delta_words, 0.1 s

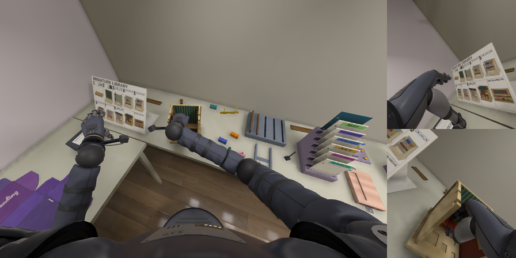R -78 559 455, 2 96 27, 5 -28 96, 6, tips 15 33 124, 15 63 125, 7 44 65, -10 41 58, -22 41 53. L -396 455 375, -27 77 58, 32 64 -69, 96, tips 15 12 123, 21 -106 124, 4 -106 125, -13 -107 122, -28 -104 102. Base. Head 0 52. Camera 671, 0 79 62, 100 0 0

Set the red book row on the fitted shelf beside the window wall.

R right 1 down 5 away 14 cw 1 close 6t500507498i501493498m500500500r500500500l500500501 L right 0 B500500500
